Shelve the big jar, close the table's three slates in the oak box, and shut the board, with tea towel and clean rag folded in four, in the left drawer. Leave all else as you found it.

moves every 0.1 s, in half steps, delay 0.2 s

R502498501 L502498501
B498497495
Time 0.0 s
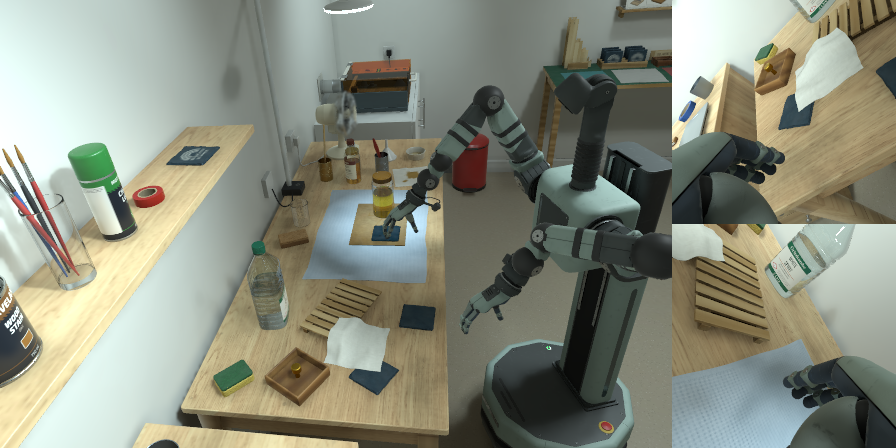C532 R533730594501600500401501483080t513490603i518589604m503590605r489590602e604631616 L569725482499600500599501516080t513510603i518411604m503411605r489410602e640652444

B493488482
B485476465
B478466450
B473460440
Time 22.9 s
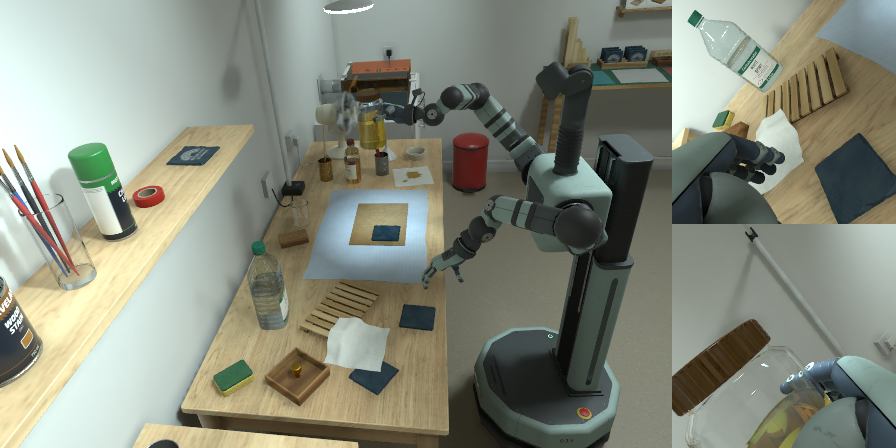C532 R505637616408500460460501592080t512488602i517583605m503581606r489582603e594645655 L549725516500600500600500499080t513510603i518411604m503411605r489410602e611652463

B550544550
B548542549
B546540546
B542537541
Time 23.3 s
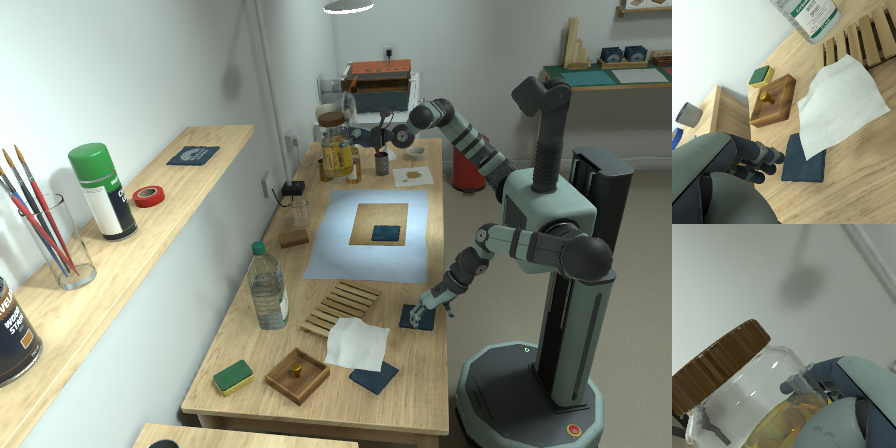C532 R478637572416500446446501584080t512488602i517583605m503581606r489582603e561644625 L537725480500600500599500514080t513510603i518411604m503411605r489410602e607652437

B537532536
B531526531
B525520525
B518514517
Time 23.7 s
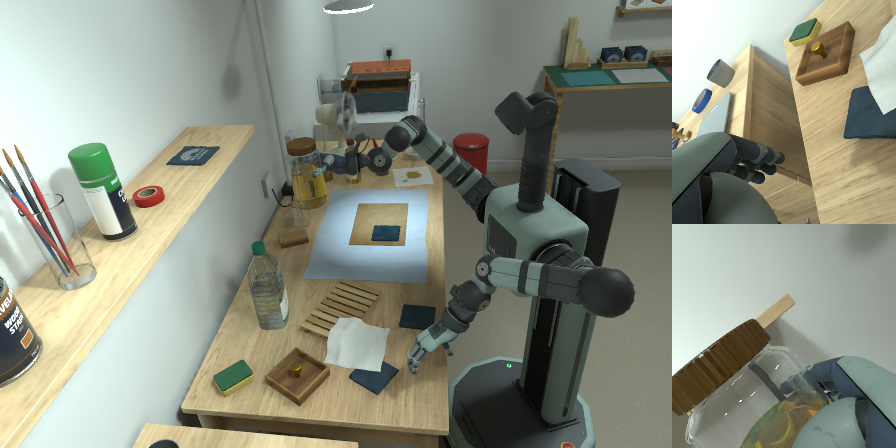C532 R462637534423500437437500577080t512488602i517583605m503581606r489582603e539644599 L532725450500600500597500526080t513510603i518411604m503411605r489410602e607652417

B510508509
hold
hold
hold
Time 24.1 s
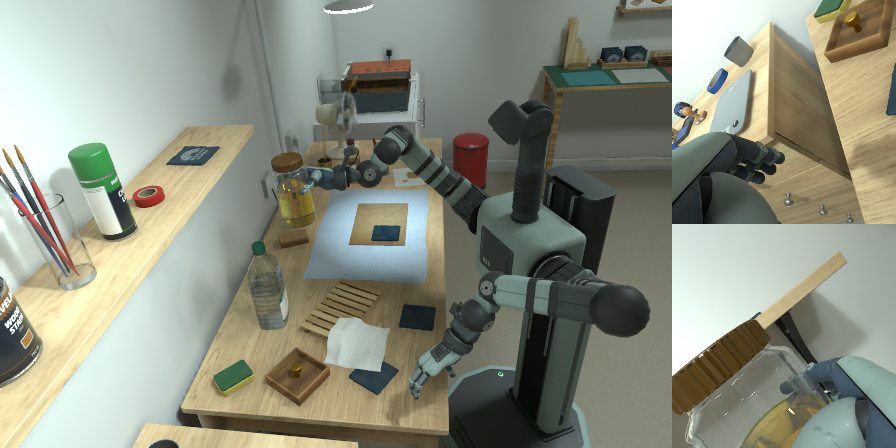C532 R457637520426500433433500574080t512488602i517583605m503581606r489582603e533644591 L531725439500600500595500530080t513510603i518411604m503411605r489410602e607652412

hold
hold
hold
hold
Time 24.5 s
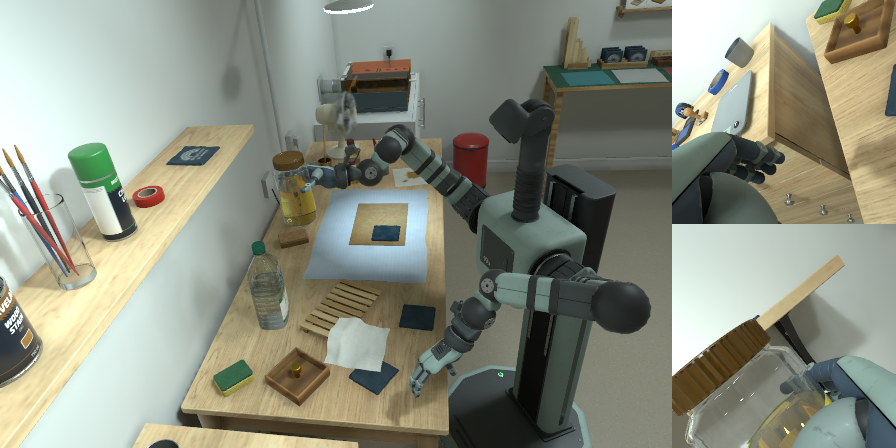C532 R458637521426500433433500574080t512488602i517583605m503581606r489582603e533645591 L531724440499600500595501530080t513510603i518411604m503411605r489410602e607652412

hold
R505494503
R504492502 L502494501
R502482501e499488497 L502484501e496486500
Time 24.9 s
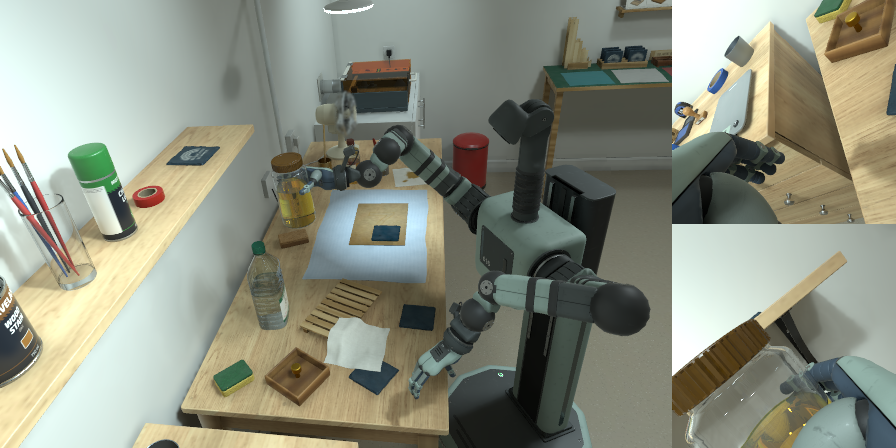C532 R458637521426500433433500574080t512488602i517583605m503581606r489582603e533644591 L531725440500600500595500530080t513510603i518411604m503411605r489410602e607652412

R504470502e498474499 L502472501e496472500
R505460503e498462499 L504462502e496462500
R505452503e499458497 L505456503e497458501
R506442501e500456496 L504448502e499456502
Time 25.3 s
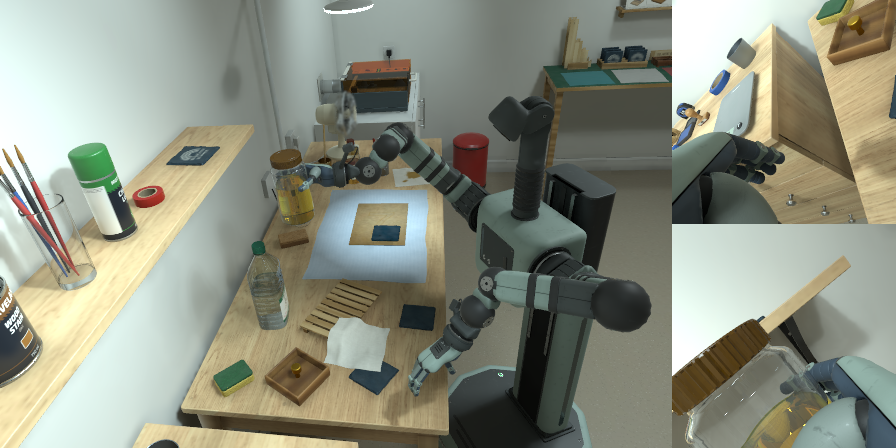C532 R457633521426500433433500574080t512488602i517583605m503581606r489582603e533639591 L530720439500600500595500530080t513510603i518411604m503411605r489410602e607647412

R504444500e500456496 L502448501e499456502
R504450502e500456496 L502452501e499458502
R504458502e499460497 L504458502e496460500
R504456502e498460499 L504460502e496460500
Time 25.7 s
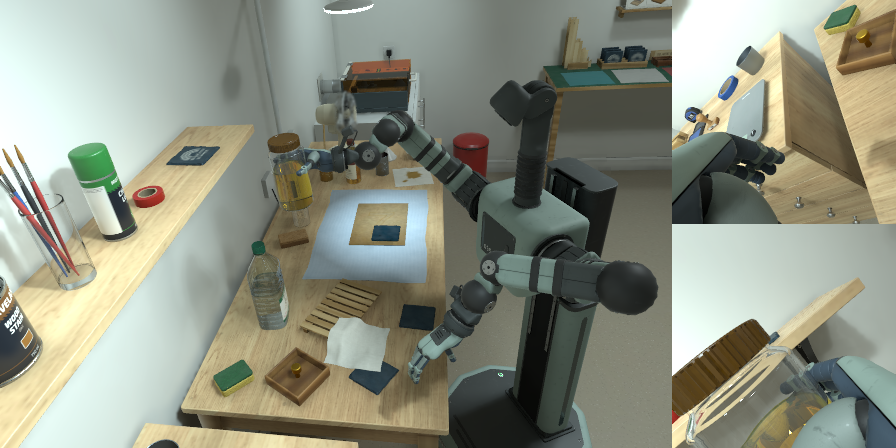C532 R457622521425500433433501575080t512488602i517583605m503581606r489582603e533630590 L531710440500600500595500530080t513510603i518411604m503411605r489410602e607637412

R504454502e499460497 L504458500e496460500
R505456503e499460497 L503458499e496460500
R506456501e499460497 L504458502e496460500
R506454501e499460497 L504456502e496458500
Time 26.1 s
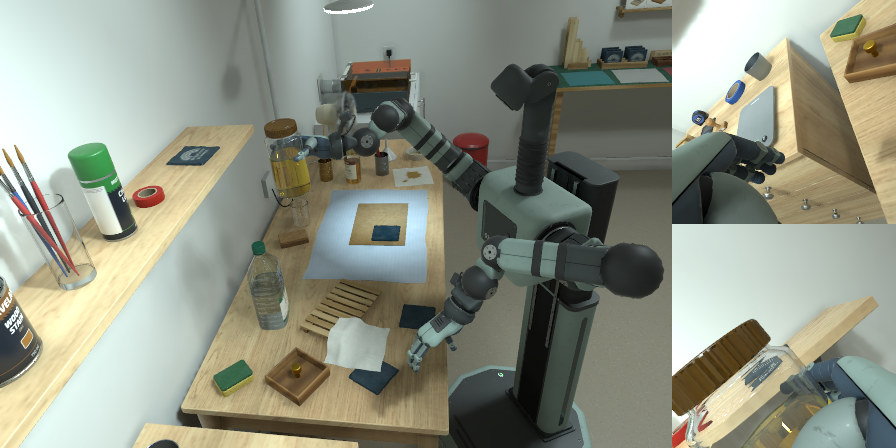C532 R457613521425500433433501575080t512488602i517583605m503581606r489582603e533621591 L531701439500600500595500530080t513510603i518411604m503411605r489410602e607628412

R504452502e499460497 L504456502e497458501
R504456502e497462496 L502460501e496460500
R505458503e496462498 L504460502e496462500
R506458501e498460499 L504460502e496460500
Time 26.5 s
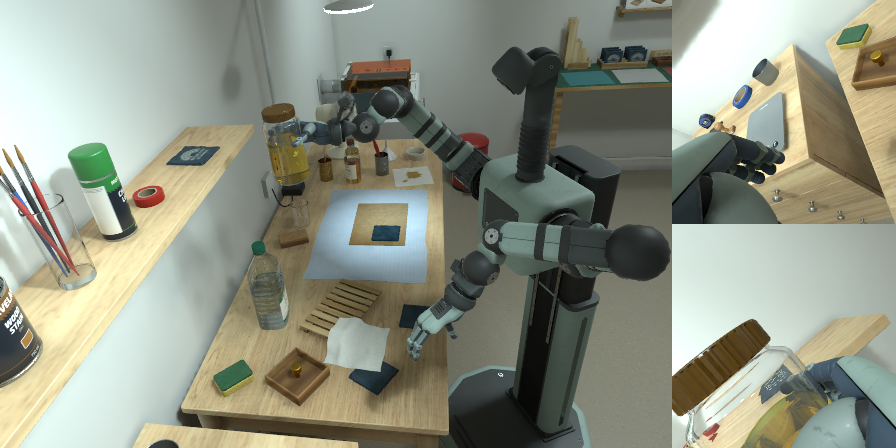C532 R457604521426500433433501574080t512488602i517583605m503581606r489582603e533612590 L531692439500600500595500530080t513510603i518411604m503411605r489410602e607619412

R504456502e499460497 L504458502e496460500
R504456502e499460497 L504458502e496460500
R505454503e499460497 L504456502e496460500
R506454501e499460497 L504458502e496460500
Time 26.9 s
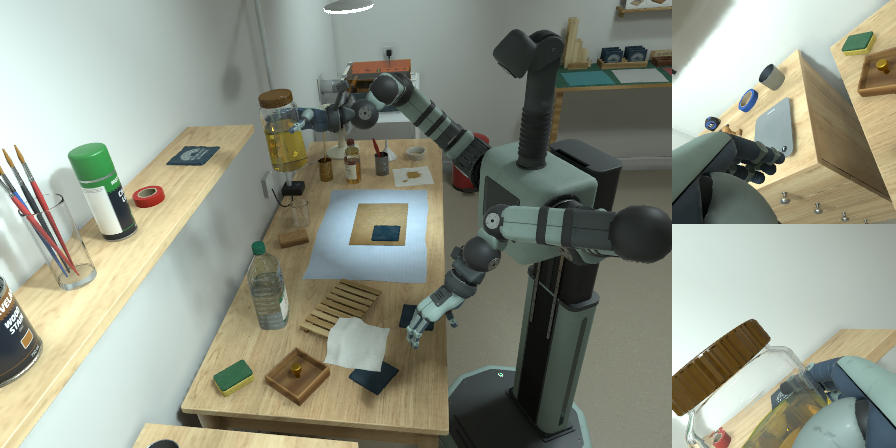C532 R457595521426500433433501574080t512488602i517583605m503581606r489582603e533603591 L531683440500600500595500530080t513510603i518411604m503411605r489410602e607610412

R505458503e496462498 L504464502e494462499
R504468502e494464499 L504472500e490464497
R504480502e496478500 L502482501e492476498
R504490502 L502492501
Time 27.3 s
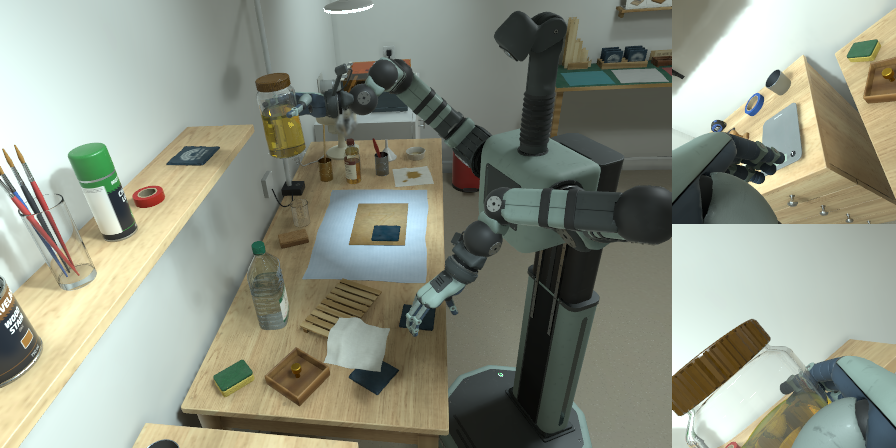C532 R458587521426500433433500574080t512488602i517583605m503581606r489582603e533594591 L531675440500600500595500530080t513510603i518411604m503411605r489410602e607602412

hold
hold
hold
L505496503
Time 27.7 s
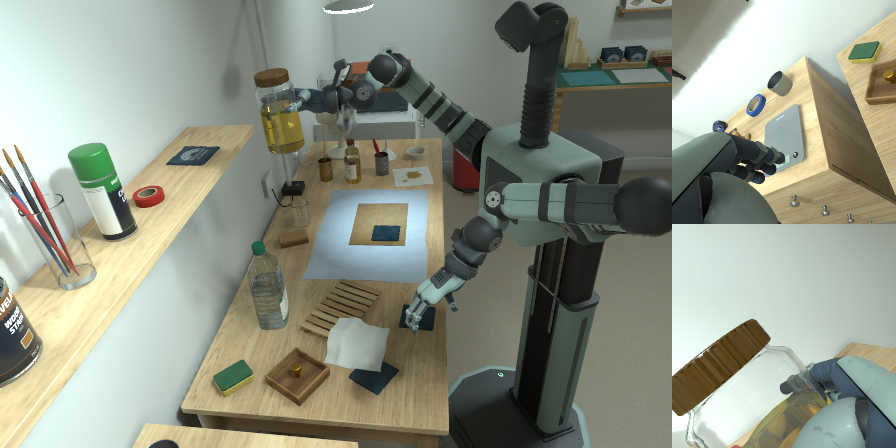C532 R457586521426500433433501574080t512488602i517583605m503581606r489582603e533594591 L530674439500600500595500530080t513510603i518411604m503411605r489410602e607601412

R505494504
R499492515500502500500
R491490529500504500500
R484486543500504500500
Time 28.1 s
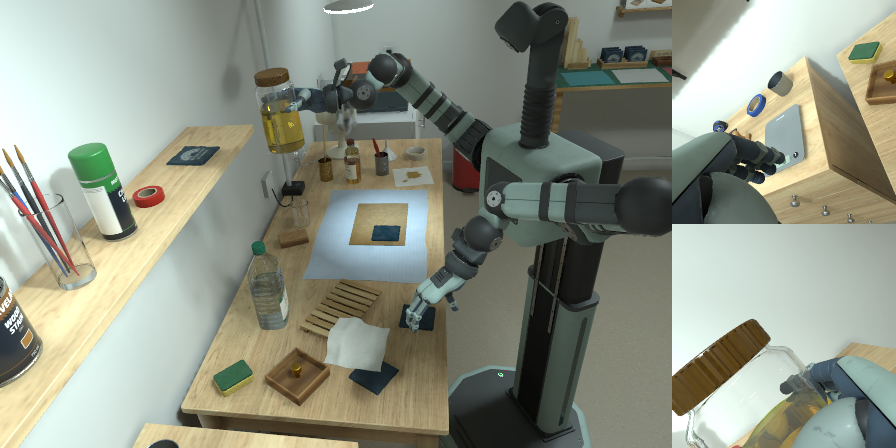C532 R457586521425500433433500575080t512488602i517583605m503581606r489582603e533594591 L531674439500600500595500530080t513510603i518411604m503411605r489410602e607601412

R479486554500506500500
R478486560500508500500
R479484558500506500500
R478484556500506500500
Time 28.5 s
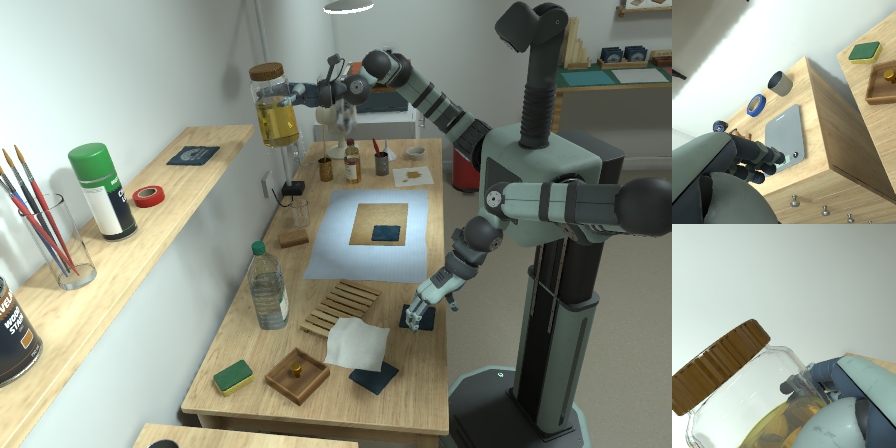C532 R452584531423500437437500577080t512488602i517583605m503581606r489582603e534595598 L531674439500600500595500530080t513510603i518411604m503411605r489410602e607601412

R476486555500506500500
R476486555500506500500
R479484552500508500500
R486486542
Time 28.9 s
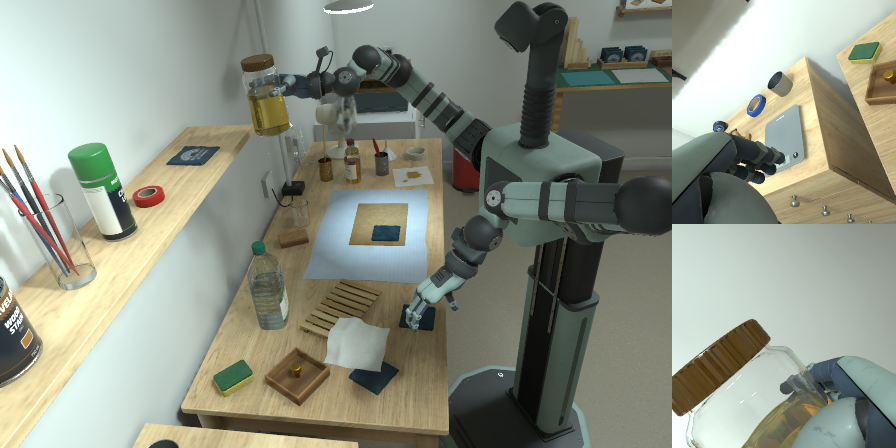C532 R446582543420500440440500580080t512488602i517583605m503581606r489582603e535598604 L531673440500600500595500530080t513510603i518411604m503411605r489410602e607601412

R492488530500504500500
hold
R504494502
hold
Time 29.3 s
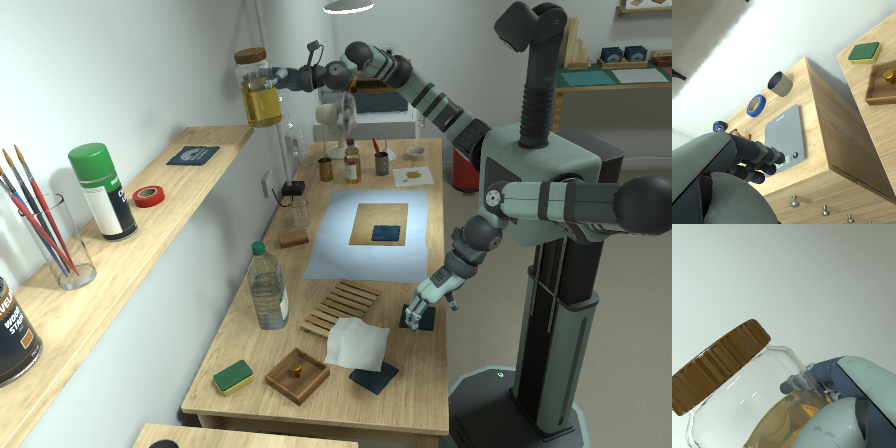C532 R442580552417500444444500583080t512488602i517583605m503581606r489582603e535599606 L531673440500600500595500530080t513510603i518411604m503411605r489410602e607601412

hold
hold
R506494501
R509494500
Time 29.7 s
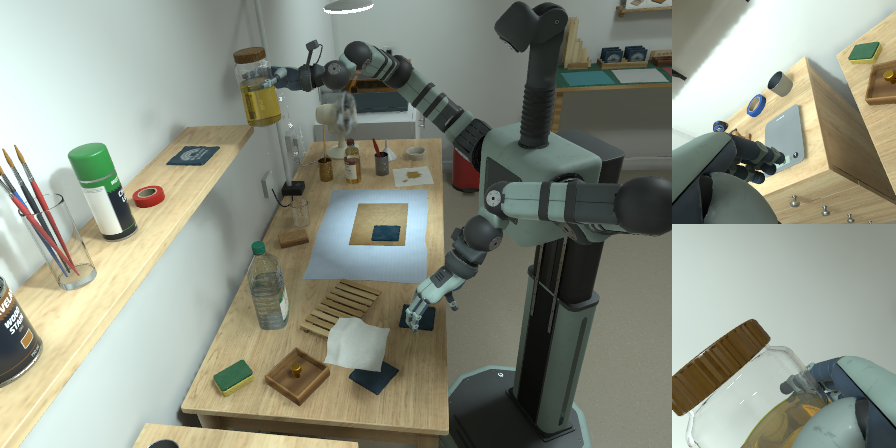C532 R442580552417500444444500583080t512488602i517583605m503581606r489582603e535599606 L531674440500600500595500530080t513510603i518411604m503411605r489410602e607601412

hold
hold
hold
R505496498m501477497r502490501
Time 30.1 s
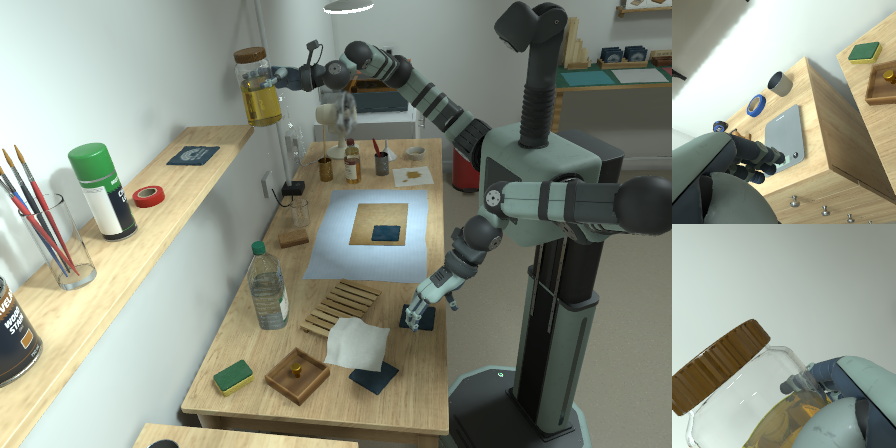C532 R442580552417500444444500583080t512488602i517583605m503581606r489582603e535599606 L531673440500600500595500530080t513510603i518411604m503411605r489410602e607601412

R504496487500494500500
R502498472502490501500
R500500458502486501500
R499500446500480500500
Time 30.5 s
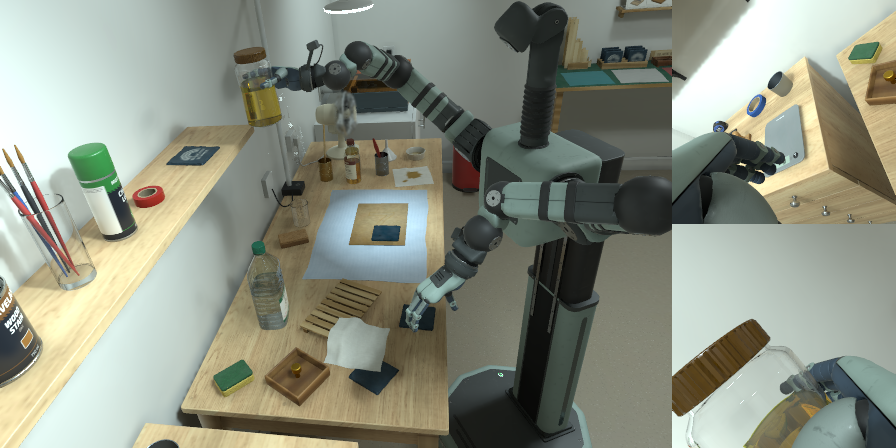C532 R442581550419500441441500581080t512488602i517583605m503581606r489582603e535599606 L531673440500600500595500530080t513510603i518411604m503411605r489410602e607601412

R500500440500478500500
R500502440500478500500
R500502440500478500500
R502502441500478500500e480512482
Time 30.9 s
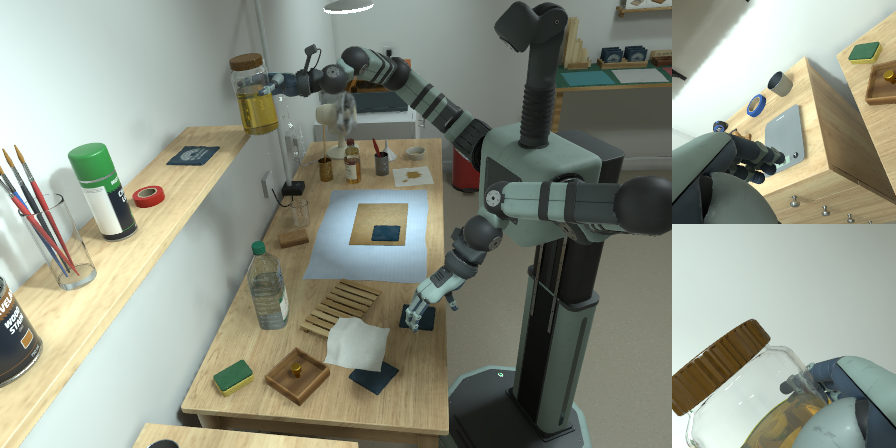C532 R441582538428500430430500572080t512488602i517583605m503581606r489582603e533600603 L531673440500600500595500530080t513510603i518411604m503411605r489410602e607601412

R501500443500480500500
R499500442499480502500
R498500439499478502500
R499500442500478500500
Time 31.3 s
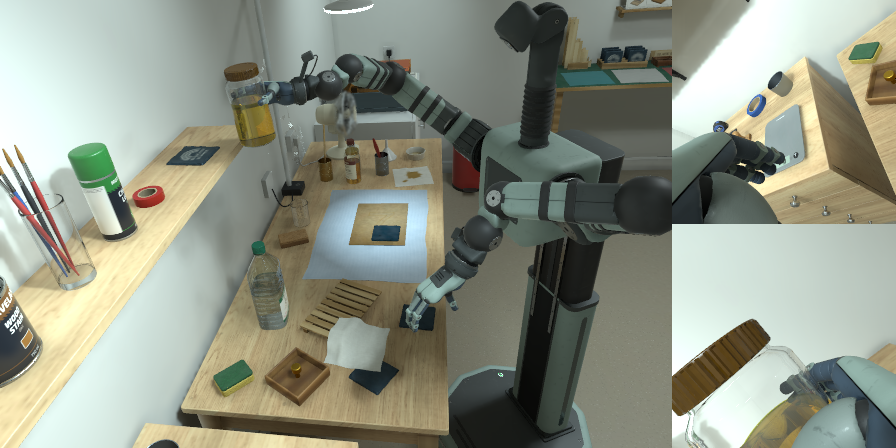C532 R440583524440500420420500560080t512488602i517583605m503581606r489582603e529602599 L531673440500600500595500530080t513510603i518411604m503411605r489410602e607601412

R502500454500482500500
R504498469500488500500
R504496487500494500500
hold
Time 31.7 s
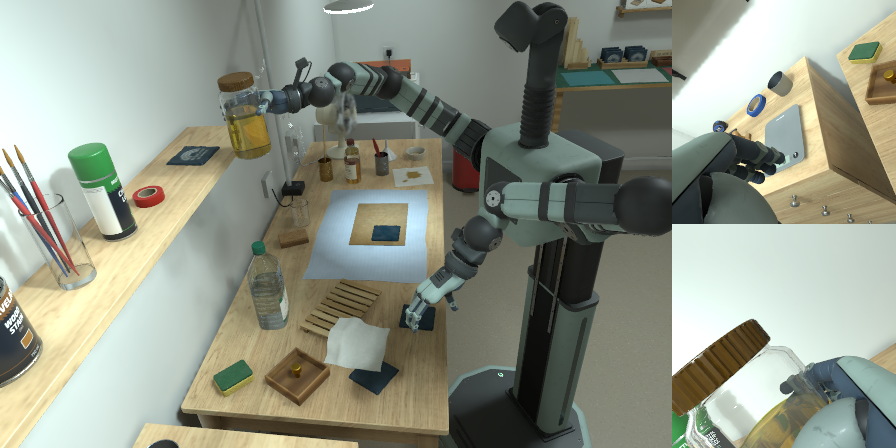C532 R439585512452500412412500548080t512488602i517583605m503581606r489582603e526603595 L530674439500600500595500530080t513510603i518411604m503411605r489410602e607601412

hold
R505494503
hold
hold
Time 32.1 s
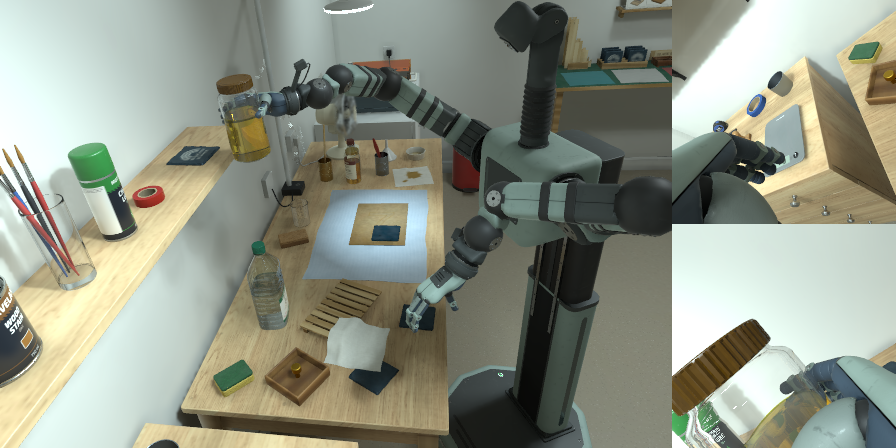C532 R439585511454500411411500546080t512488602i517583605m503581606r489582603e526603594 L531673440500600500595500530080t513510603i518411604m503411605r489410602e607601412

R498496513500504500500
R490494526500508500500
R481494544500510500500
R477494553500514500500
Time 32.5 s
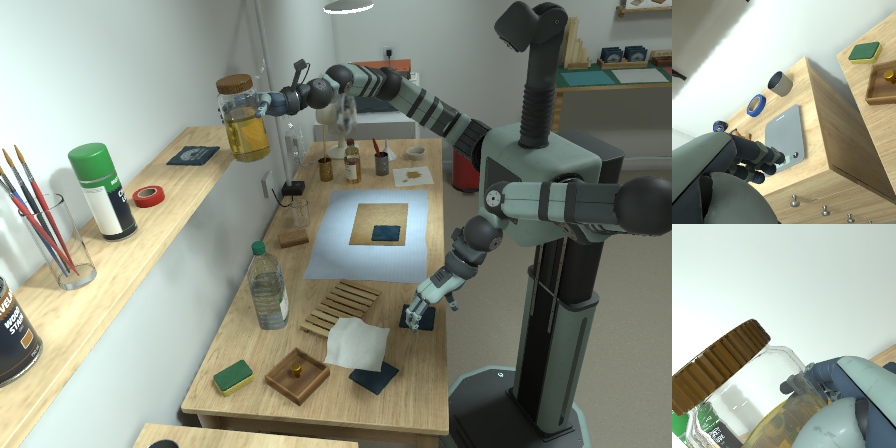C532 R438585513452500412412500548080t512488602i517583605m503581606r489582603e526603595 L531674439500600500595500530080t513510603i518411604m503411605r489410602e607601412

R472494558500516500500
R473492556500516500500
R473496556500516500500
R474494554500516500500t501526503r500491501
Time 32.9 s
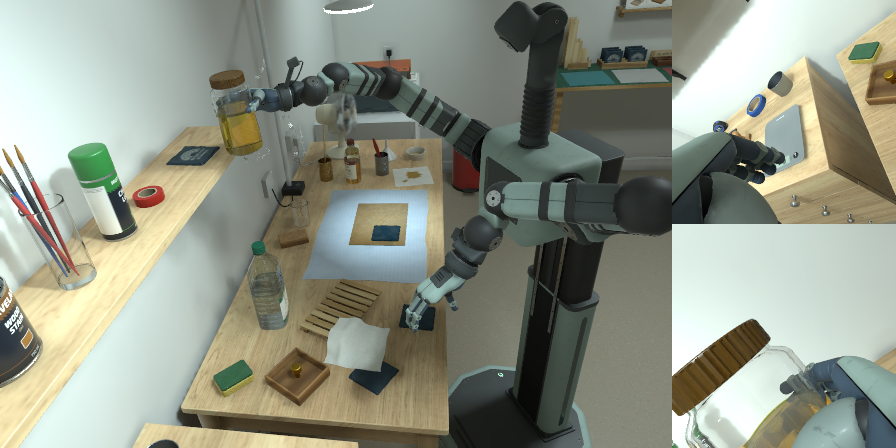C532 R431585524443500418418500557080t512488602i517583605m503581606r489582603e527603597 L531673440500600500595500530080t513510603i518411604m503411605r489410602e607601412

R474494554500516500500
R474494554500516500500
R471494555500516500500
R472494553500514500500
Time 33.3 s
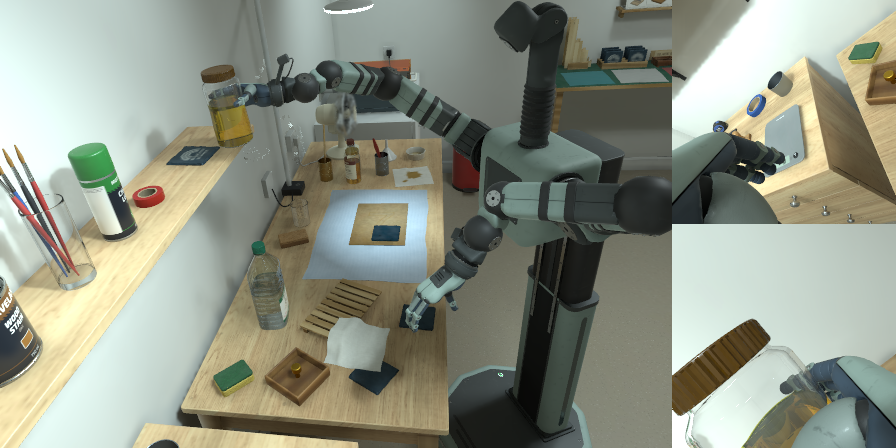C532 R424585536434500425425500566080t513488602i517583605m503581606r489582603e527604598 L531673440500600500595500530080t513510603i518411604m503411605r489410602e607601412

R474494554500514500500
R474494554500516500500
R473494551500516500500
R472496549502516501500
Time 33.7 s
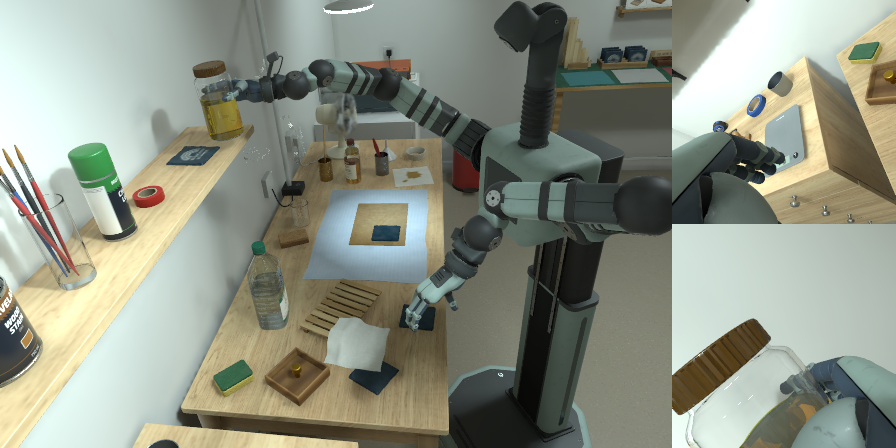C532 R416585549426500433433500574080t513488602i517583605m503581606r489582603e526604596 L530673440500600500595500530080t513510603i518411604m503411605r489410602e607601412

R467504542502516501500
R463510535500516500500
R468512525500514500500
R481506517500510500500
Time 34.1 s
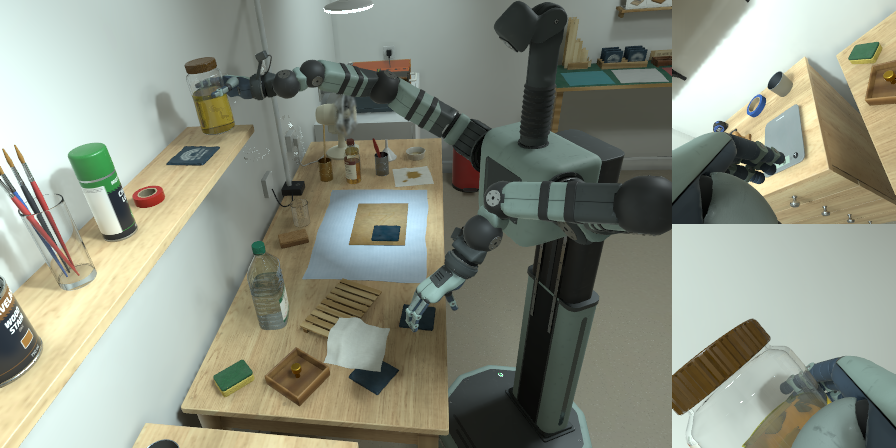C532 R408586560418500442442499582080t513488602i517583605m503581606r489582603e523606591 L531673440500600500595501530080t513510603i518411604m503411605r489410602e607601412

R496500509
R507494503499502502500
hold
hold
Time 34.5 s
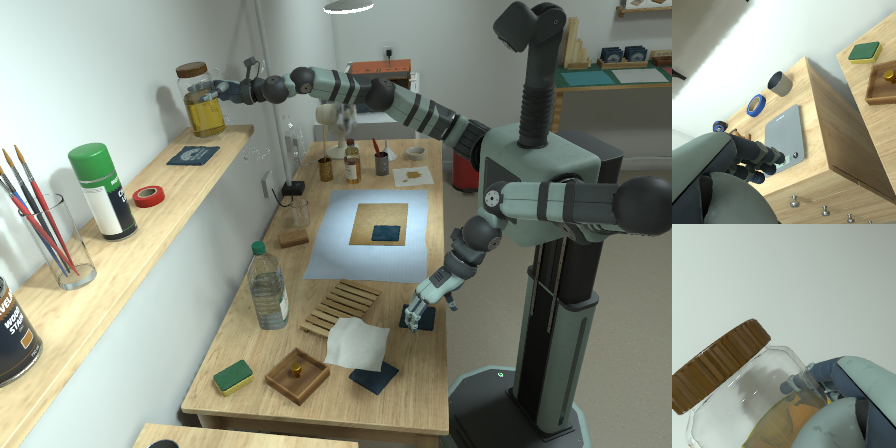C532 R402588563415500447447499585080t513488602i517583605m503581606r489582603e521607587 L530674440500600500595500530080t513510603i518411604m503411605r489410602e607601412

hold
hold
hold
hold
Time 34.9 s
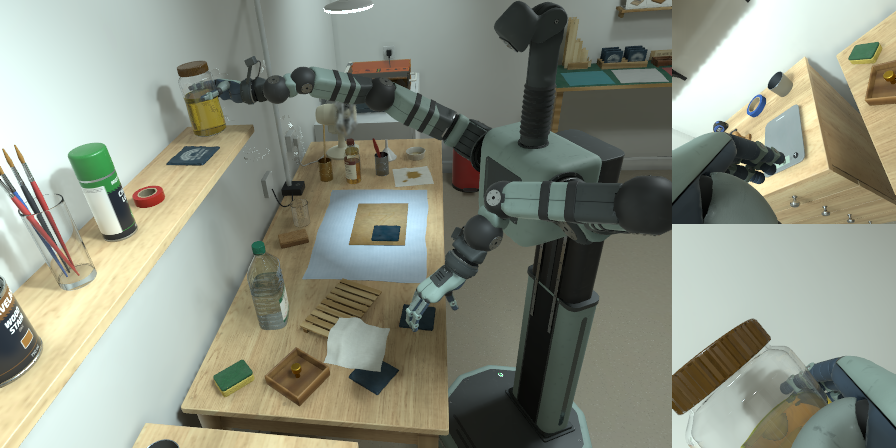C532 R403588563415500448448499585080t513488602i517583605m503581606r489582603e521607587 L531673440500600500595500530080t513510603i518411604m503411605r489410602e607601412

hold
hold
R509494500
hold
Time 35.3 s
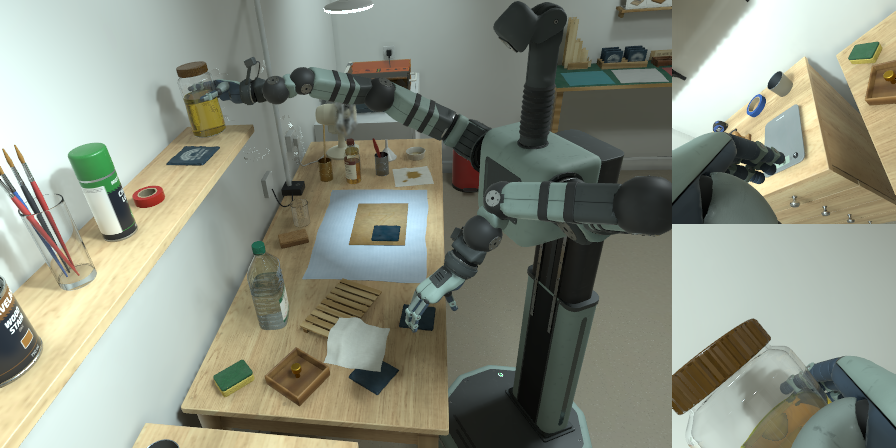C532 R403588563415500448448499585080t513488602i517583605m503581606r489582603e521607587 L530673440500600500595500530080t513510603i518411604m503411605r489410602e607601412

hold
hold
R509496500
R509498500
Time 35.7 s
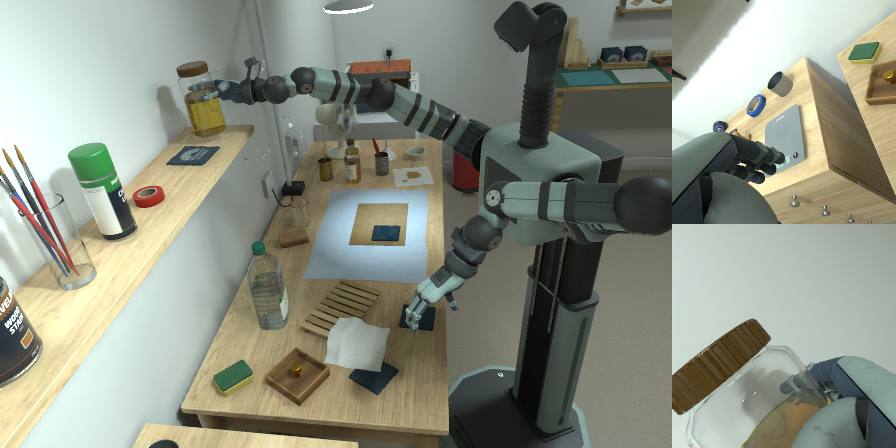C532 R403588563415500448448499585080t513488602i517583605m503581606r489582603e521607587 L530673440500600500595500530080t513510603i518411604m503411605r489410602e607601412

R509500500
R508502497t499526503r501491501
R507502499
R507500499
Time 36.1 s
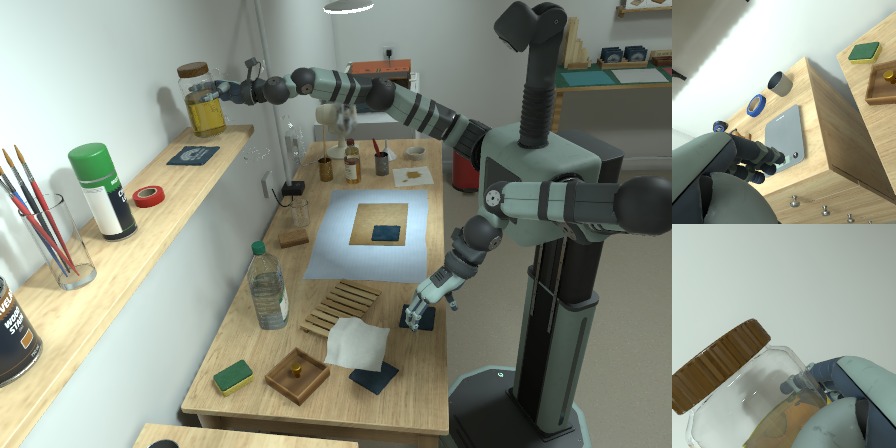C532 R403589563415500448448499585080t513488602i517583605m503581606r489582603e521608588 L531673440500600500595500530080t513510603i518411604m503411605r489410602e607601412

R507500499
R507502499501500498500
R509502500
R509500500
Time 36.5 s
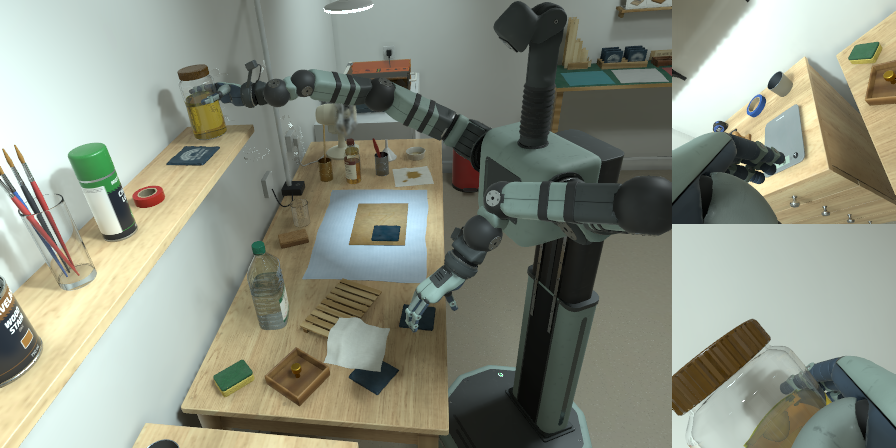C532 R403590563415500448448499585080t512488602i517583605m503581606r489582603e521608589 L530673440500600500595500530080t513510603i518411604m503411605r489410602e607601412

R507500499
R507500499
R507502499
R507504499
